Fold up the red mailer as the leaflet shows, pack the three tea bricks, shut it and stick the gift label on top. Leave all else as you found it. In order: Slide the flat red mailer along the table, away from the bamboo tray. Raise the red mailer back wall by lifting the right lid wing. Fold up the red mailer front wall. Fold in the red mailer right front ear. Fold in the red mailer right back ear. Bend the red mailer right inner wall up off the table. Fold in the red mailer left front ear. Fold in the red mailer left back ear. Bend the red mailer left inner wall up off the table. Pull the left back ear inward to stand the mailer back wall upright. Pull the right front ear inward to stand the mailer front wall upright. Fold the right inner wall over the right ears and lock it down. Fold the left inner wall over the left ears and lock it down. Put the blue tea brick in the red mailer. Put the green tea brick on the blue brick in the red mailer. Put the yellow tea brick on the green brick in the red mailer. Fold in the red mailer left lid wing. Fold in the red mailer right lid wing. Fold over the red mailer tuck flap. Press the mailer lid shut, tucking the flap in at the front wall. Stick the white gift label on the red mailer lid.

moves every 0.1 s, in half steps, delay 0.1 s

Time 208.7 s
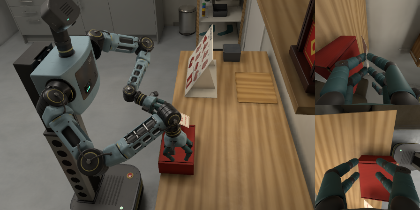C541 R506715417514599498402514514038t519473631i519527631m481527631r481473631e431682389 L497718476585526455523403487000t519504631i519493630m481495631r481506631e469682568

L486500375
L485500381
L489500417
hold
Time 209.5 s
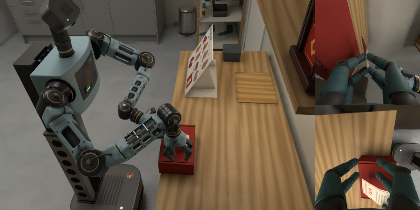C541 R506715417514599498402514514038t519473631i519527631m481527631r481473631e431682389 L494719451585526455523403488000t519504631i519493630m481495631r481506631e469687547

hold
hold
L501500506
hold
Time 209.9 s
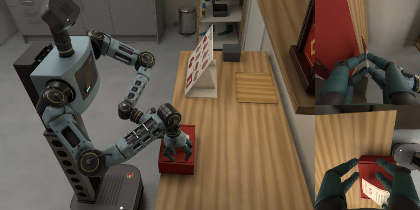C541 R506715417514599498402514514038t519473631i519527631m481527631r481473631e431682389 L494719451585526454523403487000t519504631i519493630m481495631r481506631e469687548

L501500506
hold
hold
hold
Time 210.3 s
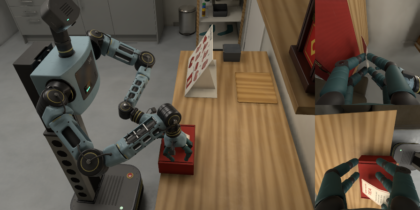C541 R506715417514599498402514514038t519473631i519527631m481527631r481473631e431682389 L495719452585526454523403487000t519504631i519493630m481495631r481506631e469687548

R508508539501500504500t500504500i500495500m500496500r500505500 L496524503
R519518578501500508500 L494550503500500502500e491514491
R526528609502500512500i500495500m500496500 L492562503502500512500t500493497i500513494
R529528617502500512500t500504500i500495500m500496500r500504500 L493556505503500522500
R527528615502498512500t500501501i500499500m500499500r500501500 L490542504505500534500
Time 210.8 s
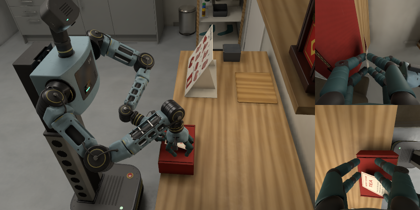C541 R509719429509600499401509514029t519477631i519522631m481523631r481477631e439684399 L494727452584529455526404487000t519504631i519493630m481495631r481506631e467689547

R524530610502498512500t500506498i500489496m500490497r500511497 L492532501504500540500
R514544577t500502500i500499500m500498500r500502500 L494518501503500532500
R505556542t500507498i500488496m500489497r500511497
R496562513t500498501i500503501m500503501r500498501
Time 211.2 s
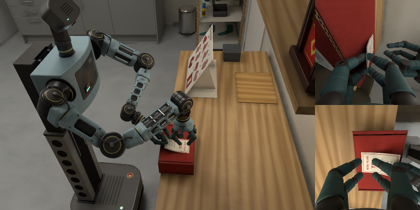C541 R513725446502600499401502514019t519481630i519517630m481518630r481483630e446685410 L493732452577546456544412485000t519505631i519493630m481495631r481506631e468689549

R494558501t500504499i500493498m500493498r500508498 Lt500492496i500511495
R494548499t500497501i500506502m500505502r500495502
R496536501
R498522500m500505502
